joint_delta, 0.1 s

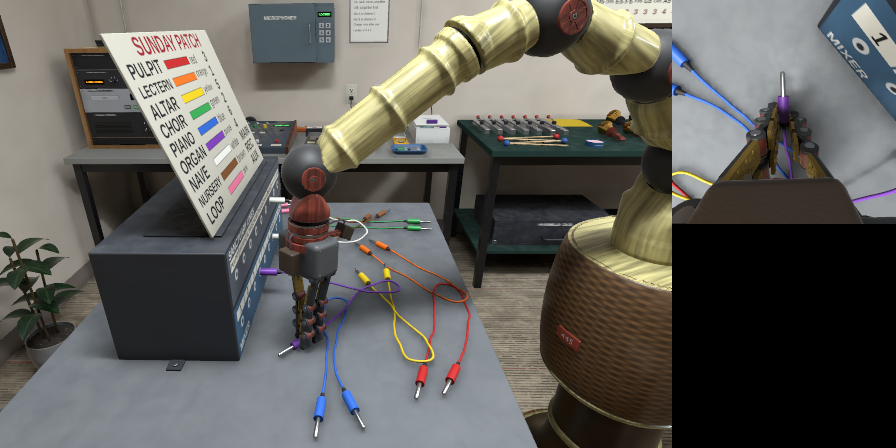R joints 3 39 21 65 4 51 -34, 771 -22 21, 7 5 -100, 48 -88 -1, 12. Torso joints 182. Base. Camera 894 553 494, -27 -87 -42, -95 30 -1

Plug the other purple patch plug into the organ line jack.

R499491496502499510502488 B500500500
